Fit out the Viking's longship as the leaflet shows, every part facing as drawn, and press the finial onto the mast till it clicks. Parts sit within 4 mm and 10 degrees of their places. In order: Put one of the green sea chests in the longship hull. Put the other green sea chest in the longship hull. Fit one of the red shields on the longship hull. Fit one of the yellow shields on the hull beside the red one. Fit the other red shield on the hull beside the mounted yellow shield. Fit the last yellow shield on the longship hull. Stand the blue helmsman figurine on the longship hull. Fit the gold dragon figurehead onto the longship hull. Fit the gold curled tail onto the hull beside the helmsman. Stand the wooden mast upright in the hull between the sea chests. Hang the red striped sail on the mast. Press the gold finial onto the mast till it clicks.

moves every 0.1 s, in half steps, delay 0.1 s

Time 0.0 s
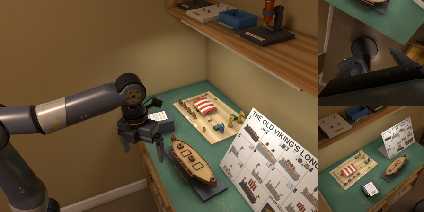C534 R474644395500600500589500454110e394585368

hold
B502502498
B506506493
B512511487
B518517480
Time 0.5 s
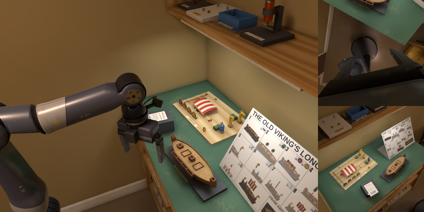C534 R474644396500600500588500452110e393585372

B524523473
B529528467
B534532462
B538535457
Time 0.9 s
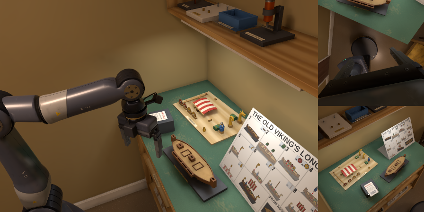C534 R473644404500600500583500444110e391585387

B543539452
B546542449
B549545445
B551547443
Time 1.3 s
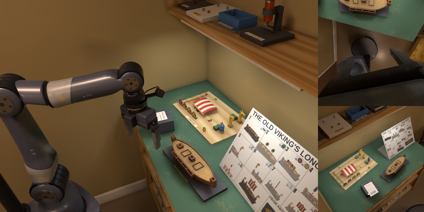C534 R474644414500600500575500433110e390585404

B552547443
B554548441
B553547442
B551546443
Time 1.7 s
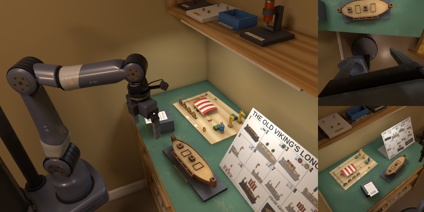C534 R477644429500600500560500420110e393585439

B549545445
B547543447
B543539452
B539536457
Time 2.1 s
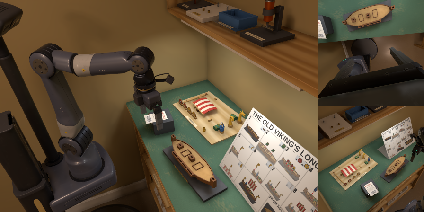C534 R481644441500600500547500412110e400585464

B536534460
B530529466
B525523472
B519518478
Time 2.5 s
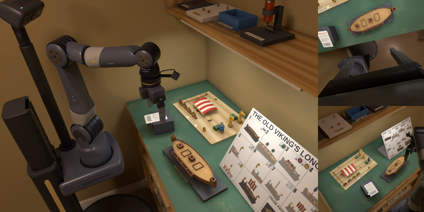C534 R485644448500600500537500407110e407585479

B513513485
B507507492
hold
hold
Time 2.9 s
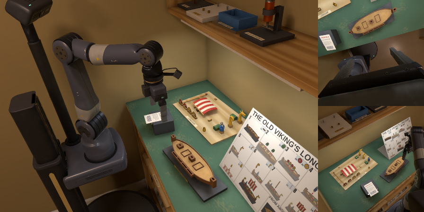C534 R487644450500600500534500406110e410585484

hold
hold
hold
R497510512500500500460
R500524529501500497460
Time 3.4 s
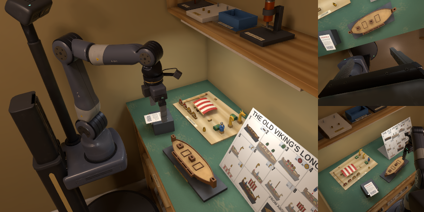C534 R487644450500600500534500406110e409585484

R523536544502498495460
R547546557502498495460
R559552563502498495460
R562554564504498494468
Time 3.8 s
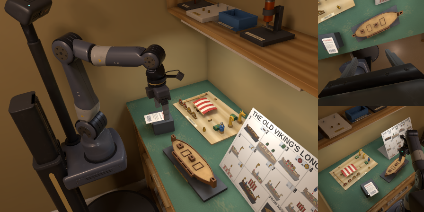C534 R491651458503600501535500406079e410585484

R561552562504498494500
R561552562504498494500
R563552563504498494500
R565550562502498495500
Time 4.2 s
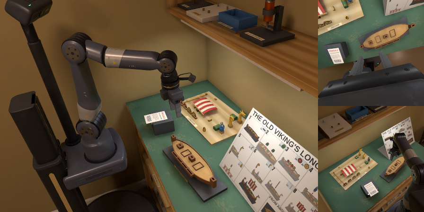C534 R506664474507600503537500407047e422586483

R567550561501498493500
R568550558503500492500
R567548557504500494500
R570548557504498494500
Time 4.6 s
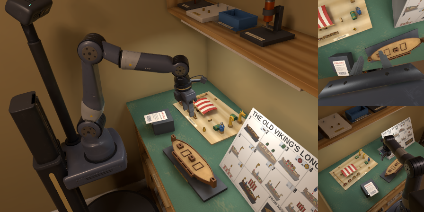C534 R521676488511599505537500407047e436590485

R570548557503498492500
R572546557503498492500
R573546556
R575546555502498495500
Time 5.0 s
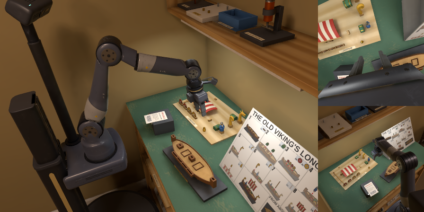C534 R536686501515599506539500408047e451597490

R575544555504498494500
R574542553504498494500
R575542550501498493500
R576544552501498493500
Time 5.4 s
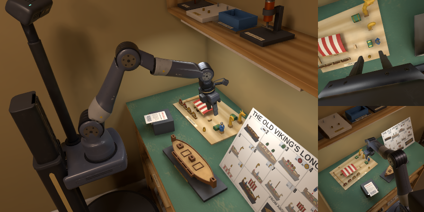C534 R552696513518598508540500408047e466608495

R576544552504498494500
R575544550504498494500
R574544549502500495500
R572544543502500495500
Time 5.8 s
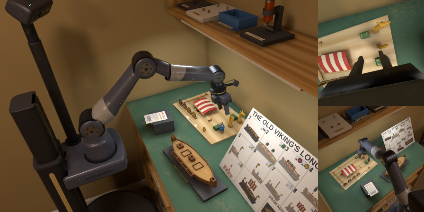C534 R566705524521597510541500409047e476619500

R555540527
R533532509
R515516499
hold
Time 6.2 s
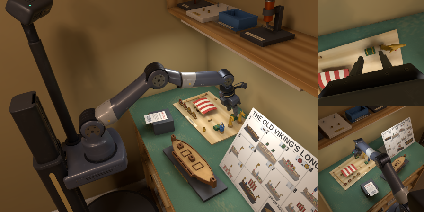C534 R578714531523597510541500409047e485635504

hold
hold
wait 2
R499496498
hold
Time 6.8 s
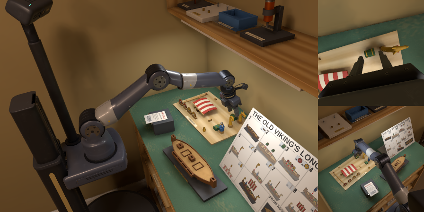C534 R579714530523597511541500409047e486636504

hold
hold
R497498504503498492495
R496502506504498489500
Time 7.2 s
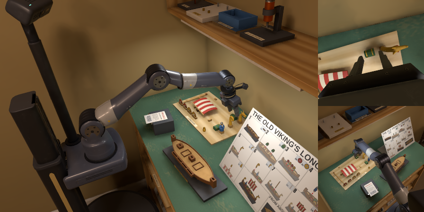C534 R579714531525596512542500409043e485634504

R496518506503500492500
R500534504
R499534503
R497526499
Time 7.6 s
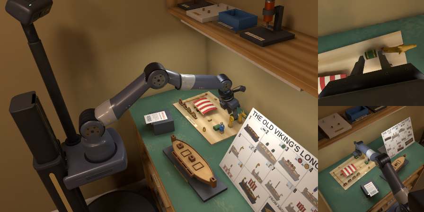C534 R579720532529595513542500409042e485635504

R497514499
hold
hold
R499498498500500500493
hold
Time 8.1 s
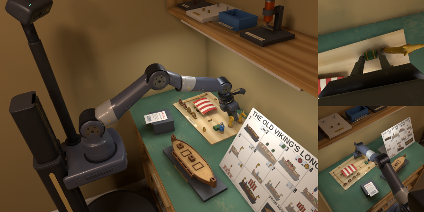C534 R579722532529595513542500409042e486636504

hold
R497498499500500500493
hold
hold
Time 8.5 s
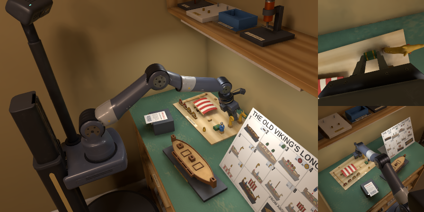C534 R579722532528595513542500409033e486636504

hold
R499498498500500500493
R499498498500500500504
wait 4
R497480499
R497458499
R496430495
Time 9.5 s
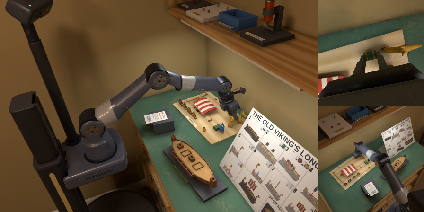C534 R579718532529595513542500409033e485634504

R489418490
R474426475500508500500
R459450462500518500500
R455468457500528500500
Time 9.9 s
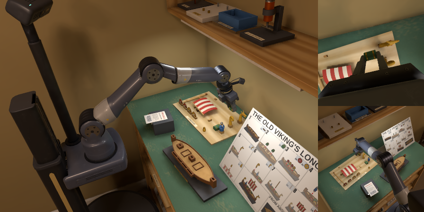C534 R574703527529595511536500407033e478622501

R455478457500534500500
R451486453501536502500
R446488448501536502500
R442490444500536500500
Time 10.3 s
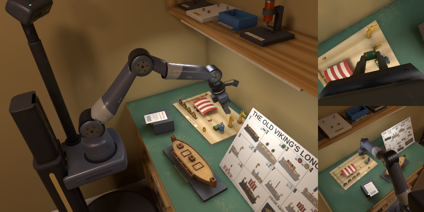C534 R565700518531595504513500401033e471614499

R439490443500536500500
R438490441498538501500
R438490441498538501500
R438490441500536500500
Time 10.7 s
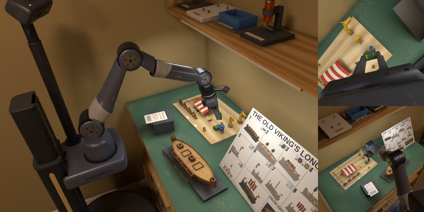C534 R551698504531595494482500402033e459603494

R437490442500536500500
R437492444500536500500
R437492442499538503500
R438490441499538503500
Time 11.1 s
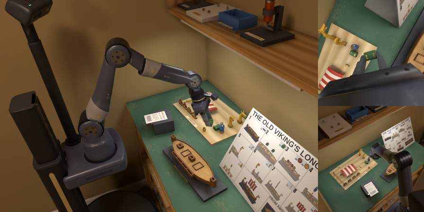C534 R538697491528595486455500411033e450596490

R438490441500536500500
R437492444500536500500
R437492444498538501500
R440492444498536501500
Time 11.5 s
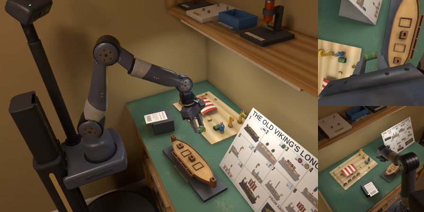C534 R526695480524595480435500424033e443593487

R441494446500536500500
R449498454500538500500
R454502460500536500500
R454518460499526503500
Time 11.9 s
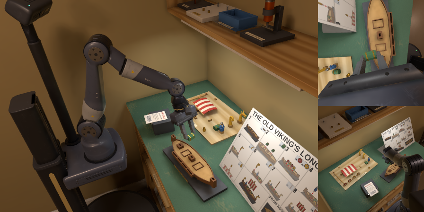C534 R514695467517595474415501448033e435590484

R457536461501516502500
R474546477500508500500
R492544493
R500528500
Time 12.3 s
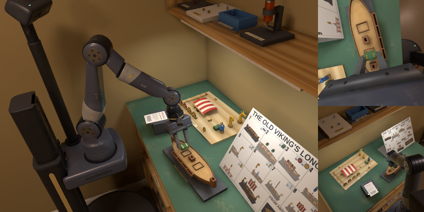C534 R508703462514595472411500454033e438591482

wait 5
R500500500
hold
hold
hold
R504506498
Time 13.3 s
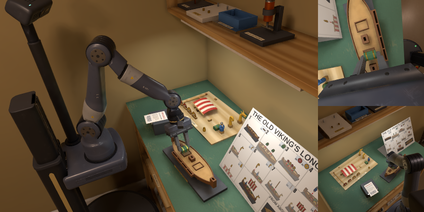C534 R508705462514595472411500454033e439591482

R507512497503500501500
R505514497
R502510499
R500508500
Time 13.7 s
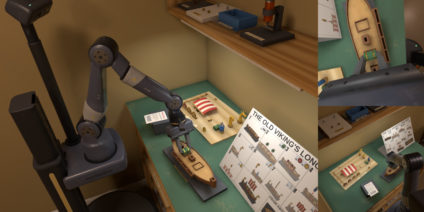C534 R509708462514595473411500454033e441592482

R500508500
hold
hold
hold
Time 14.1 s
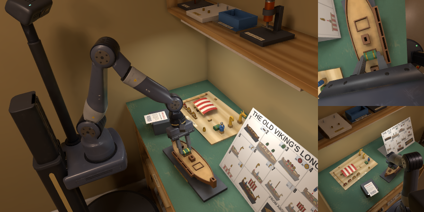C534 R509709462514595473411500454033e442593482

R497500499500500500510
R497500499500500500509
hold
R500498500
hold
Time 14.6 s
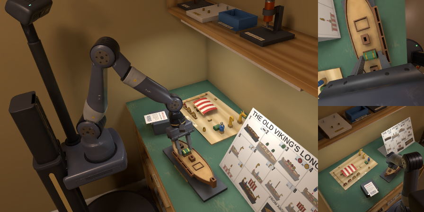C534 R509709462514595473411500454042e442593482

hold
hold
R500478500
R505460506500500500505
R529466533
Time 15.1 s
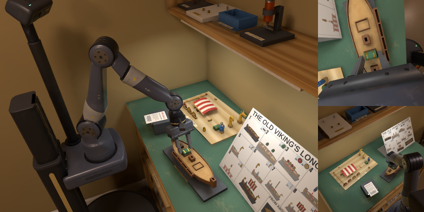C534 R510704462514595473411500454044e440591482

R556486562501502502500
R571500579
R571502579503502501500
R571502579
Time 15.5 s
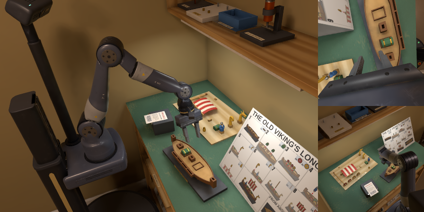C534 R523703478512596474410499456047e449596488

R573502583502502499500
R573504583502502499500
R572504581503502501500
R571504579503504501500
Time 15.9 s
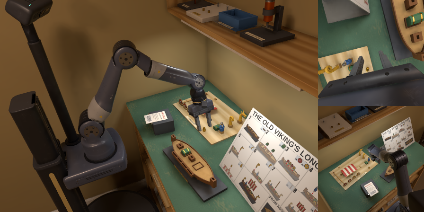C534 R539704496511596475410499457047e461604496

R571508579
R566524573502502499500
R553542559
R530552534502500499500
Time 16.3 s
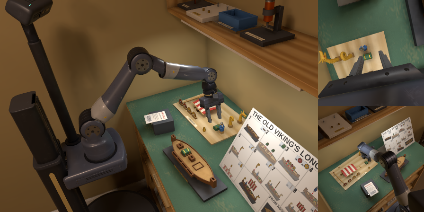C534 R552708511510596475409499459047e470614502

R509548509
R499526498
hold
hold
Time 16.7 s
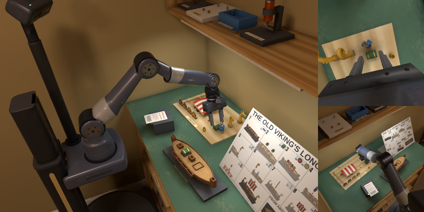C534 R554716514510596476409500459047e476621505

hold
hold
hold
R496498497
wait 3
R499514498
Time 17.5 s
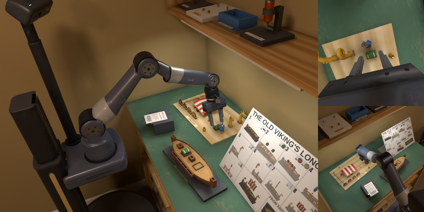C534 R554716514511597476409500459047e476621505

R498530496
R498532496
R499522498
R497510499
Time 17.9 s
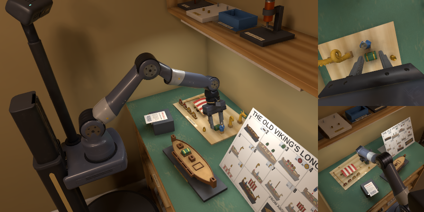C534 R554721513510597476409500459047e478623506

R497502499
hold
R499498498502500499493
hold
